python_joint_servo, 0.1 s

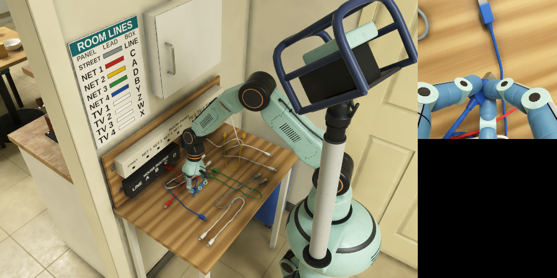R joints -12 39 100 21 42 -49, 463 165 88, -12 24 -96, 73 68 8, 7, tips 0 -15 146, 3 2 145, -13 8 146. Torso joints 301. Base. Camera -186 913 1200, 46 -61 -64, -80 -60 -1
arm.servo_j([-0.201, 0.674, 1.744, 0.372, 0.730, -0.847])
arm.gripper.move(0.007)
arm.move_thumb(0.000, -0.015, 0.146)
arm.move_index(0.003, 0.002, 0.145)
arm.move_middle(-0.013, 0.008, 0.146)
torso.move(0.301)
base.move(0.000, 0.000, 0.000)

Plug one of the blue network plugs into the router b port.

arm.servo_j([-0.211, 0.649, 1.795, 0.383, 0.610, -0.721])
arm.gripper.move(0.000)
arm.move_thumb(0.000, -0.008, 0.143)
arm.move_index(0.002, 0.002, 0.144)
arm.move_middle(-0.005, -0.001, 0.141)
